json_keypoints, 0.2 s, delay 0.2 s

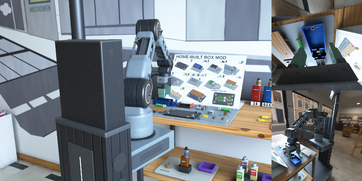R 529 185 915, 0 0 -100, 99 17 0, 68. Base. Camera -756 -711 1281, 74 64 -21, 65 -76 -3
{"arm": {"points": [529.6, 184.7, 1034.9, 486.0, 177.2, 915.0, 572.7, 192.3, 914.8]}, "base": [0.0, 0.0, 0.000]}

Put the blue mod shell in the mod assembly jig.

{"arm": {"points": [528.9, 184.0, 1018.0, 485.5, 176.4, 898.0, 572.2, 191.8, 898.0]}}
